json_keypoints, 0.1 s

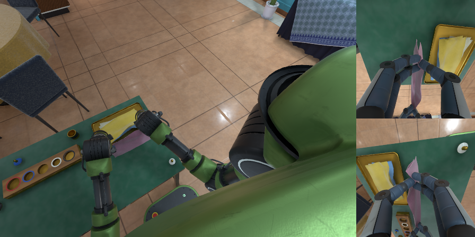R 472 -96 175, 10 0 -99, -99 1 -10, 0, tips 0 -10 143, 12 1 145, -12 0 145. L 472 95 174, 9 0 -100, 100 -1 9, 0, tips 0 15 142, 12 0 141, -12 4 144. Base. Head -32 60. Camera 89 -40 902, 42 -26 -87, -53 -85 0
{"right": {"points": [459.0, -95.7, 294.2, 481.5, -96.1, 175.9, 461.6, -95.8, 173.8], "thumb": [0.0, -10.3, 143.2], "index": [11.5, 0.8, 145.0], "middle": [-11.5, -0.2, 144.8]}, "left": {"points": [461.0, 95.2, 293.1, 482.0, 95.3, 174.5, 462.1, 95.5, 172.7], "thumb": [0.0, 14.7, 142.1], "index": [11.5, 0.5, 141.2], "middle": [-11.5, 4.5, 144.0]}, "base": [0.0, 0.0, 0.000], "head": [-0.559, 1.047]}

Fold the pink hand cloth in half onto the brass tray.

{"right": {"points": [459.0, -93.6, 294.4, 481.5, -94.3, 176.1, 461.6, -94.0, 174.0], "thumb": [0.0, 9.3, 132.5], "index": [11.5, -15.5, 135.9], "middle": [-11.5, -15.5, 136.5]}, "left": {"points": [461.1, 97.3, 292.9, 482.0, 97.1, 174.4, 462.1, 97.3, 172.5], "thumb": [0.0, -1.2, 134.9], "index": [11.5, 6.3, 138.3], "middle": [-11.5, 18.0, 136.5]}, "base": [0.1, 0.4, 0.000], "head": [-0.557, 1.047]}
